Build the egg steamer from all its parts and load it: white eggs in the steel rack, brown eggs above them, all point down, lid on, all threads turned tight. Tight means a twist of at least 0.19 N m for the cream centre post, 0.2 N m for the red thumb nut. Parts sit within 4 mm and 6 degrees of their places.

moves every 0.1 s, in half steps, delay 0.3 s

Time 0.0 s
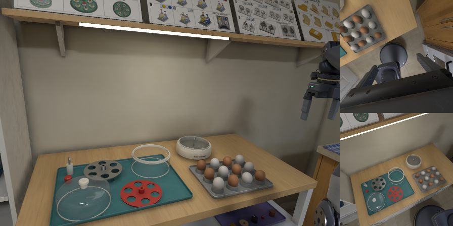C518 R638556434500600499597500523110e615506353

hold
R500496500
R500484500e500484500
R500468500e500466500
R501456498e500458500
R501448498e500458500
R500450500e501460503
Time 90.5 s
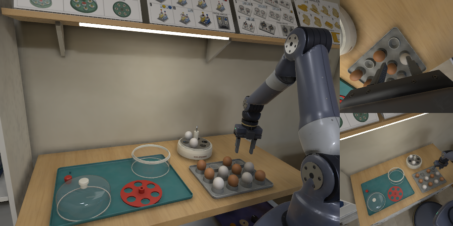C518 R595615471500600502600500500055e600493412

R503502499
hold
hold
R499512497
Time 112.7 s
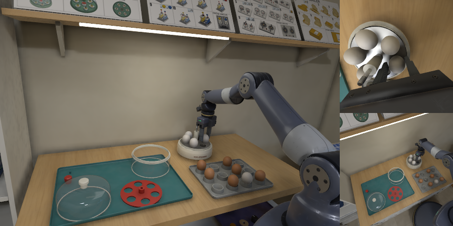C518 R554619515500600500573500568047e580529440

R527452446500510500500
R542482416500518500500
R550500402500520500500
R551506400500520500500
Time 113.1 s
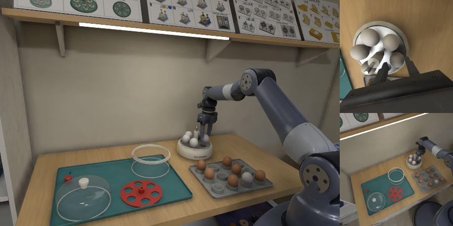C518 R555612513500600500574500567049e581524437

R551510400500520500500
R550510402500520500500
R551510400497520501500
R548510401497520501500
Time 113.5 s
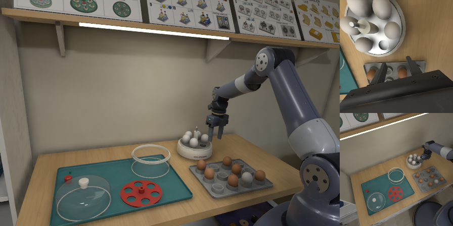C518 R565611494500600501583500556055e587506425

R549512399498520499500
R552512398500520500500
R551512400500520500500
R549512404498520499500
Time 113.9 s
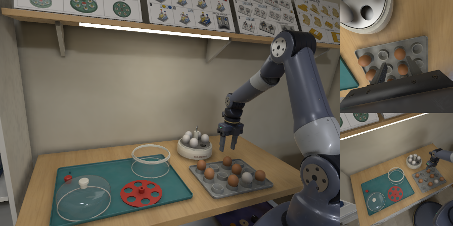C518 R576613473500600500591500542055e592495413

R539520421498516499500
R527526446500512500500
R514518471
hold
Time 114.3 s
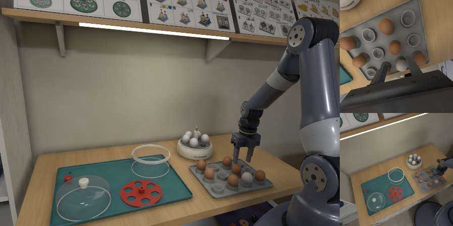C518 R587616451500600500596500528055e598488402

hold
hold
hold
hold
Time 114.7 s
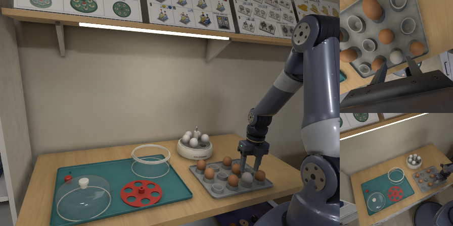C518 R590619443500600501597500523055e599487401

R502502501
hold
hold
R500498500
hold
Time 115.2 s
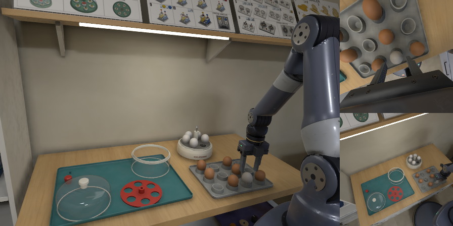C518 R590619444500600500597500523055e599487401

R500502500
R501520498
R501538498
R500544500
R500538500
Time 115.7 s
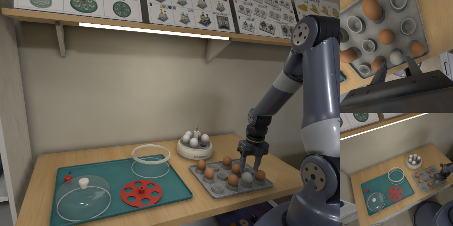C518 R590620444500600501597500523055e599488402

R500522500
hold
hold
R501498498500500500482
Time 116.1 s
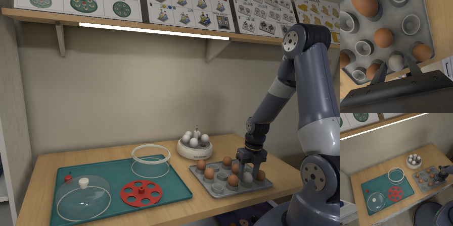C518 R590629444500600500597500523055e597492409

hold
hold
hold
hold
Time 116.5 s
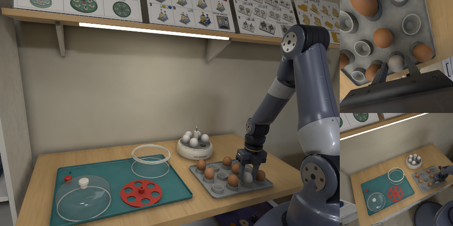C518 R590629444500600500597500523046e597492410

R500500500500500500494
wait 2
R498464503500502500500
R494428510500506500500
R480416530500516500500
R466428550500526500500
R457448563499534502500
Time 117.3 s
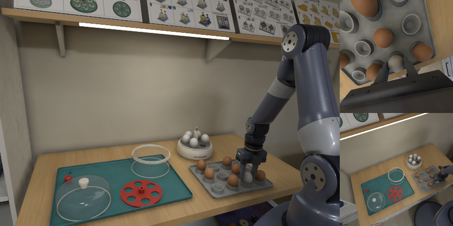C518 R590627444500600500597500522042e597491408

R454468568499536502500
R453486570500536500500
R453496570500536500500
R453498570502536501500
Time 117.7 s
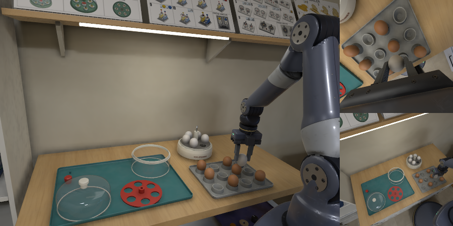C518 R583611454500600500600500505042e597487401

R454500571502538501500
R454500571502538501500
R453500570500536500500
R454500568500536500500
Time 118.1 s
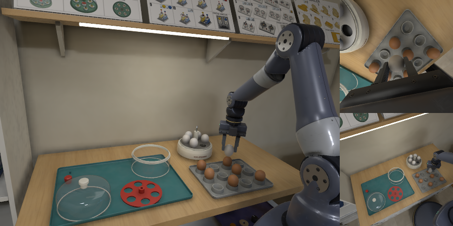C518 R573609469500600500597500477042e592493410

R455502569502536501500
R455502569502536501500
R455504566502536501500
R463512555502530501500
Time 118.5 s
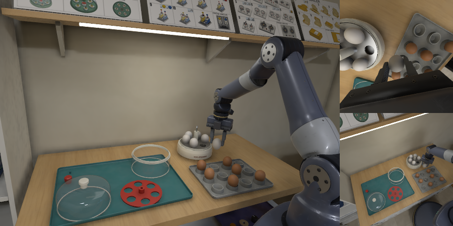C518 R563610485501600499587499451042e586502420

R473516542502522501500
R484510523501512503500
hold
hold
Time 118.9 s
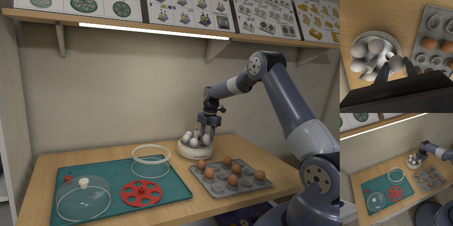C518 R553612499501600500571499430042e580513429

hold
hold
hold
hold
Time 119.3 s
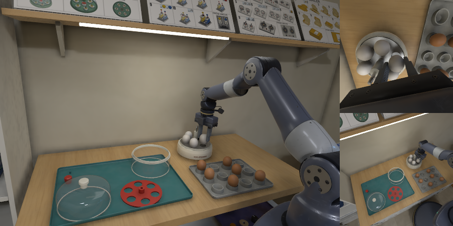C518 R551613502500600500567500426042e579516431

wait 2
R503504499
R503510502
R503518502
R502520501
R501516498
R501510498
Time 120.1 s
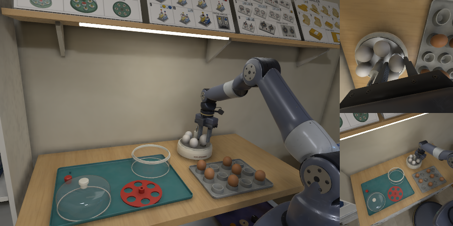C518 R551615502500600500568500426042e579517432

R501504498
hold
hold
R503498499501500498510
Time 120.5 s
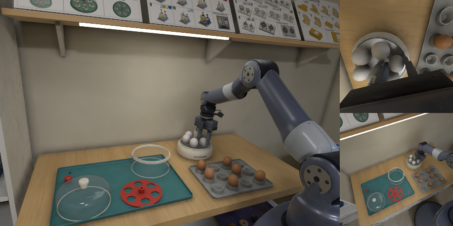C518 R551618502499600500568500426042e579519433

R503498499501500498506
R501498498500500500500
hold
R501482498
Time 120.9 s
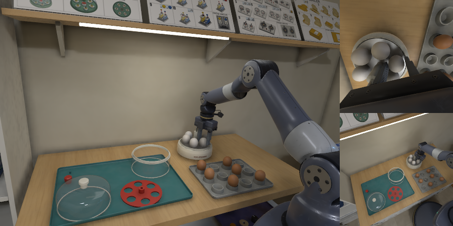C518 R551618503500600500568500426050e579519433

R501452498
R490432490500492500500
R470426476500478500500
R448446463500462500480
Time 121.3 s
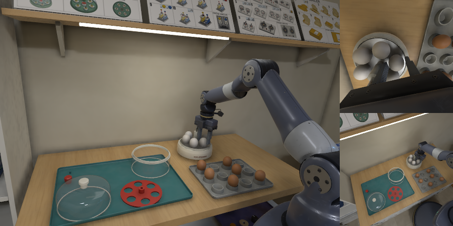C518 R551616503500600500568500426048e579518433

R432480454500448500500
R423506446500440500500
R419516444500438500500
R421516445500440500500
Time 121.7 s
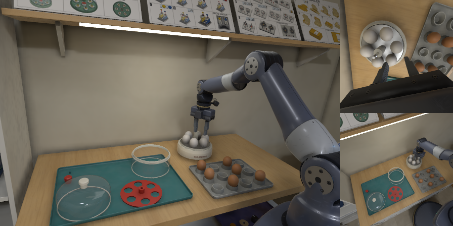C518 R543603497500600500581500442041e578512427

R421518445500440500500
R423520446500440500500
R421522445500440500500
R432522454500448500500
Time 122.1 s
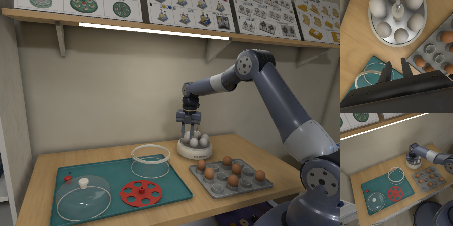C518 R525607485500600500599500484028e569511422

R449526464499462502500
R471522478499478502500
R490510490500490500500
R501500498500498500500
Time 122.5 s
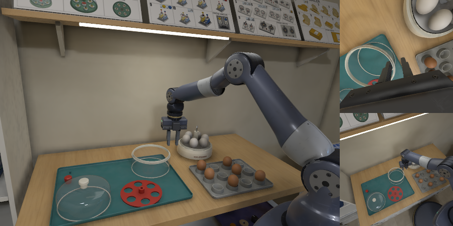C518 R509612475500600500597499526028e560514417

hold
hold
hold
hold
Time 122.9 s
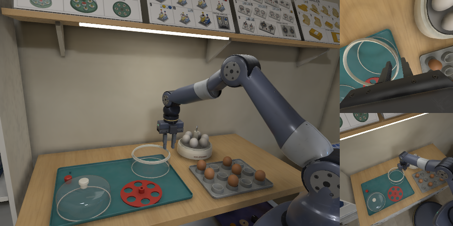C518 R507614473500600500594500533028e557515417

hold
R503498499
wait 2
R503516499
R503532499
R504536498
R504528498
R501516498
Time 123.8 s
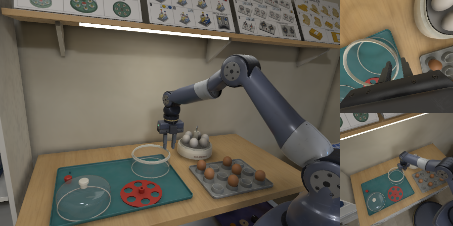C518 R507616473500600500595500533028e557516417

R501504498
hold
R503496499500500500472
hold
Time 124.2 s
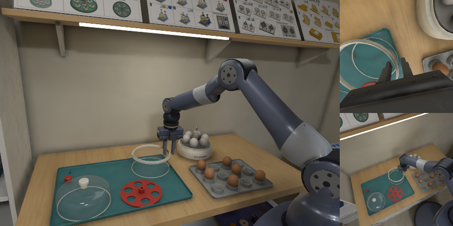C518 R507622473500600500595500532028e556519419

hold
hold
hold
hold
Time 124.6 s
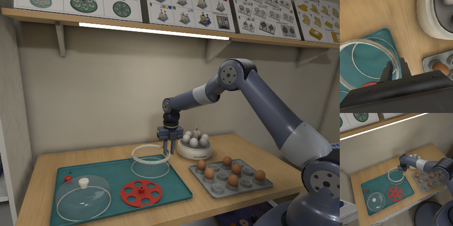C518 R507622473500600500595500533018e556519419

hold
hold
R506464501
R510428506
R525406517
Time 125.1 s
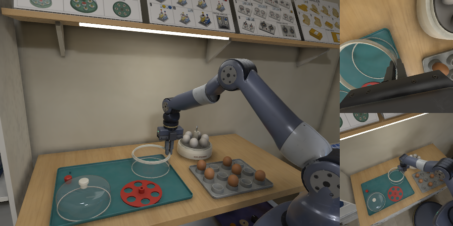C518 R507622473501600500595500532008e556519419

R538410527
R550418541
R561426550
R568442554
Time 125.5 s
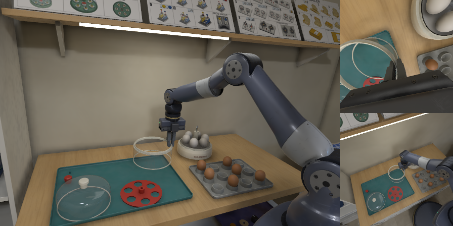C518 R509610474501600500595499532007e560513417

R573448558
R576454560
R578454561
R578454561
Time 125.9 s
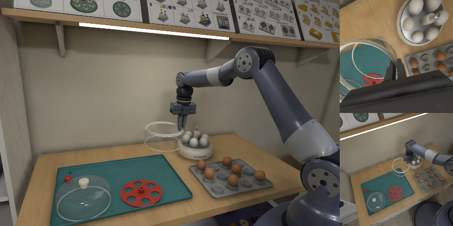C518 R522594485500600500595500533007e568509418

R576456560
R578460561
R576466560
R575484558
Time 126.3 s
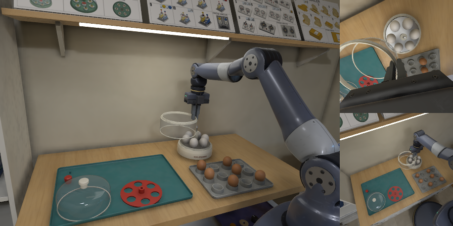C518 R538584498500600500595500533007e576510424

R572504556
R554538543
R533564526
R515578511
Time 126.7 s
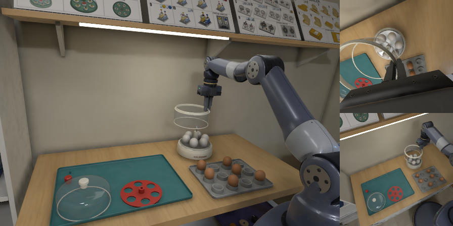C518 R554578512500600500595500533007e582516432

R505580503
R501574498
R501562498
R501532498
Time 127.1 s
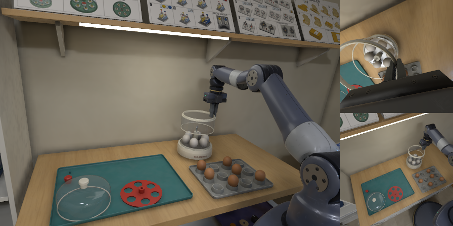C518 R562590519500600499595500532007e585523438

hold
hold
R499498497
hold
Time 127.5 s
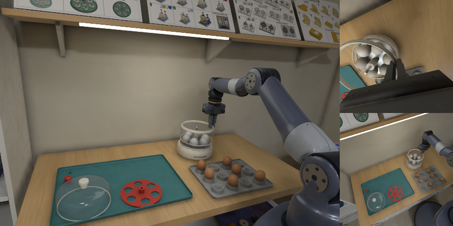C518 R562603519500600500595500532007e585525439

hold
hold
R499498497
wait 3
R498502499
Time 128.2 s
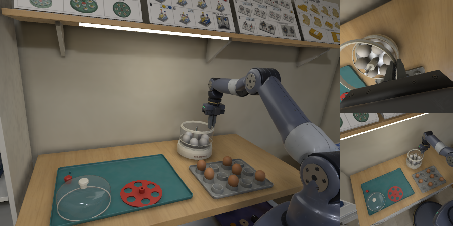C518 R562603519500600500595500532007e585525439

R498506499
R498514499
R501518498
R501516498
R500512500
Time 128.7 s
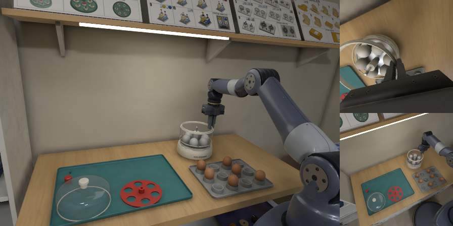C518 R562604519500600500595500532007e585526439

R500512500
R501512498
hold
R501500498
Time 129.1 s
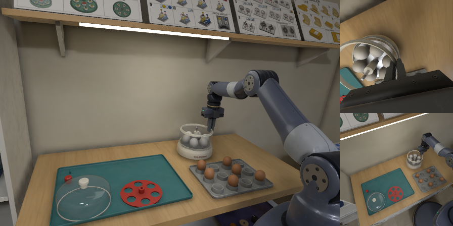C518 R562608519500600500595500532007e584527440

hold
hold
R501500498500500500513
hold
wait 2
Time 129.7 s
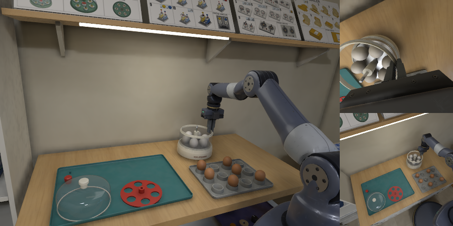C518 R562610519500600500595500532007e584528440

hold
hold
R494462490
R484430477
R461430447
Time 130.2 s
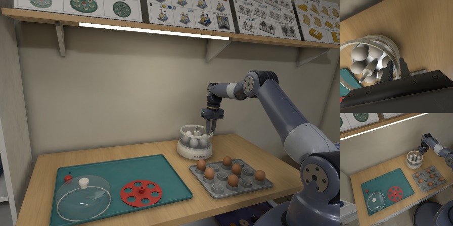C518 R562610519500600500595500532020e584528440

R441454422500502500520
R427482407
R424510400500502500500
R424524400499502502500
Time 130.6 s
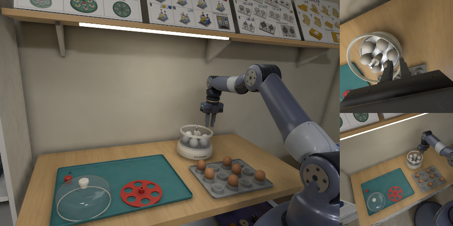C518 R557599514500600500595500532020e583520435

R425526401499502502500
R424528400
R423528402500502500500
R423528402
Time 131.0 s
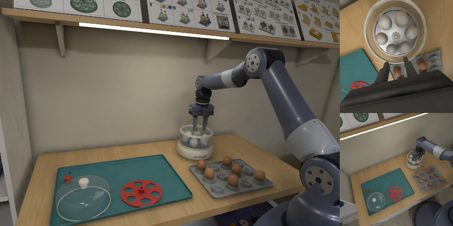C518 R541600493500600500595500531040e576508423

R422528399499502502500
R424526400
R424526400499502502500
R424528403
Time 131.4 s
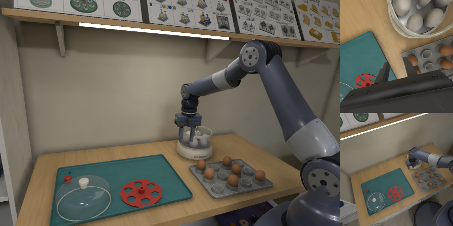C518 R524606471501600500595499530040e568504413

R425528401500502500500
R424528403
R424530403499502502500
R430534409
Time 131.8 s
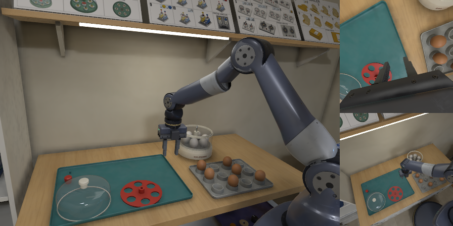C518 R506613449500600500596500528040e559504404

R439538421499502502500
R455544442
R471544462
R486528480
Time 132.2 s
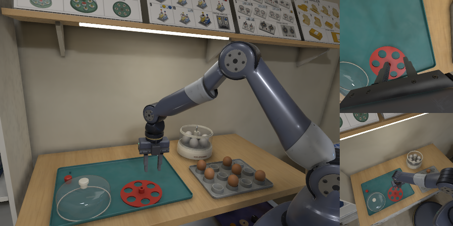C518 R490620429500600501596500527040e548508396

hold
hold
hold
hold
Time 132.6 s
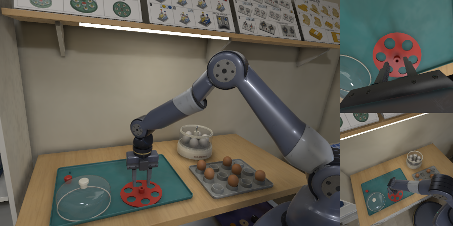C518 R483628420500600500596500526040e541513393

hold
R505498503
hold
hold
hold
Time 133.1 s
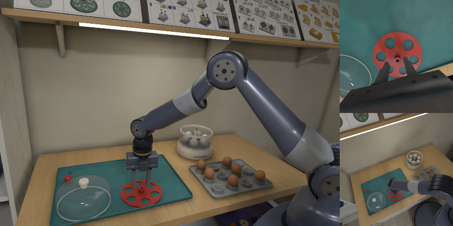C518 R483628420500600500596500526040e541513393

R504512498
R505528499
R505532499
R503524499
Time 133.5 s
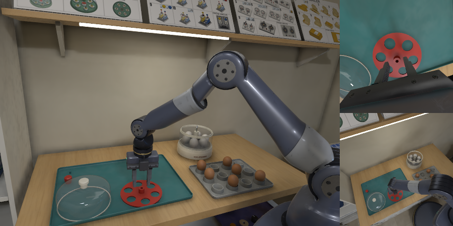C518 R483628420500600500596500526040e541513393

R503514499
hold
hold
R503498499500502500460
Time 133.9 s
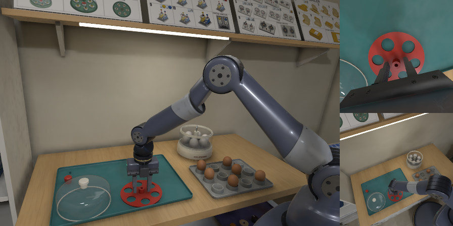C518 R484635420500600500596500526040e539516394

R503498499
hold
hold
hold
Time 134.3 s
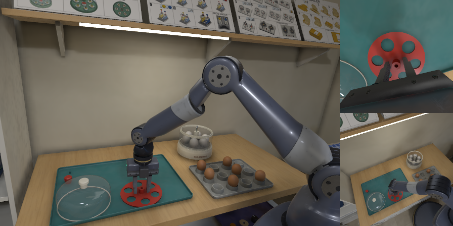C518 R484635420500600500597500526033e539517394

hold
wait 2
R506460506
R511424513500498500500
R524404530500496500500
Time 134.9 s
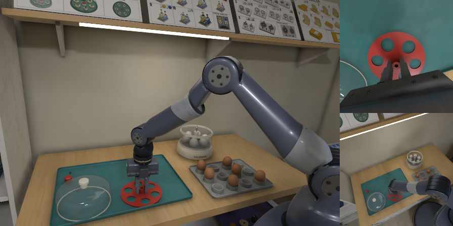C518 R483635420500600500597500525021e539517394

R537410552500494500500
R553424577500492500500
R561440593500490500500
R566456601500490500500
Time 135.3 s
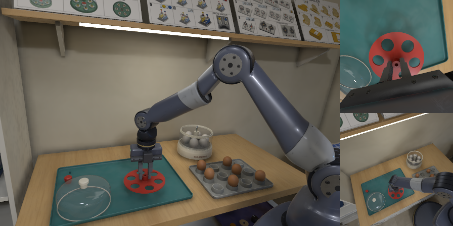C518 R487620425500600500596500527022e545509393

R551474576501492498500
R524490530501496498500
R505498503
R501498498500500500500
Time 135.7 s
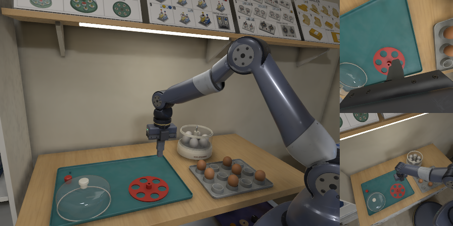C518 R499608445499600500594501534000e556503400

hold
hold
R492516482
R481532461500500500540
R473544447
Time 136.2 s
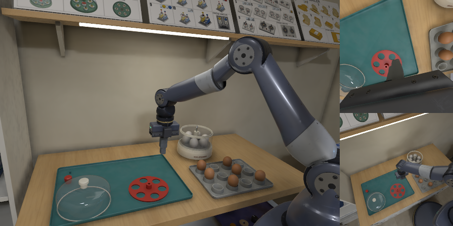C518 R500607446500600500594500535000e557503402

R469552442
R469556442
R473552447
R480548458
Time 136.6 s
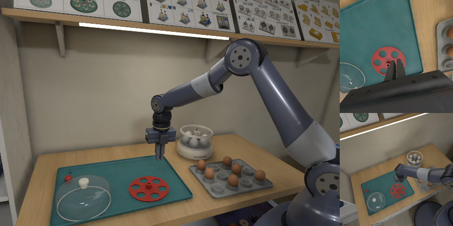C518 R497613440500600500594500535010e554505400

R487538471
R494522487
hold
hold
